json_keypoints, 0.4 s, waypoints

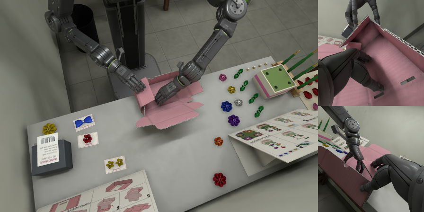R 407 -78 853, 46 47 -76, 75 26 61, 66, tips 13 4 106, 17 82 106, 3 84 105, -10 80 102, -23 81 89. L 476 30 794, 2 -3 -100, -8 100 -3, 78, tips 13 7 103, 17 -85 106, 4 -82 106, -11 -86 102, -24 -86 87. Base. Camera 794 -175 1584, -32 19 -93, 34 94 7
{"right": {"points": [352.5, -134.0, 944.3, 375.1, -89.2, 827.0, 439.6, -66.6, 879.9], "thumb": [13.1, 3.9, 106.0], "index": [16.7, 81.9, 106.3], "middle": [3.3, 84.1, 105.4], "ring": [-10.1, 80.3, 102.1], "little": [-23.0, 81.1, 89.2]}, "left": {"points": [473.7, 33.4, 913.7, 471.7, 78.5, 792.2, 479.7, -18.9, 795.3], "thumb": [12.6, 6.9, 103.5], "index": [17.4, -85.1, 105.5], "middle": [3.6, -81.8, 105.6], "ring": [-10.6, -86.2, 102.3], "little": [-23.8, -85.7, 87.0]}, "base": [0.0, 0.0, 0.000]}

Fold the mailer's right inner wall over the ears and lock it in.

{"right": {"points": [355.7, -133.1, 942.1, 379.5, -87.4, 826.2, 440.6, -65.8, 876.3], "thumb": [13.3, 6.0, 105.0], "index": [17.8, 78.9, 106.4], "middle": [3.3, 82.4, 105.4], "ring": [-10.1, 78.1, 102.1], "little": [-23.0, 79.2, 90.2]}, "left": {"points": [471.1, 44.0, 937.8, 467.2, 86.6, 814.9, 479.8, -13.0, 821.1], "thumb": [15.8, 6.8, 102.5], "index": [17.4, -89.1, 104.5], "middle": [3.7, -88.0, 106.6], "ring": [-10.6, -90.2, 102.3], "little": [-23.8, -87.7, 86.0]}, "base": [0.1, -0.2, 0.000]}
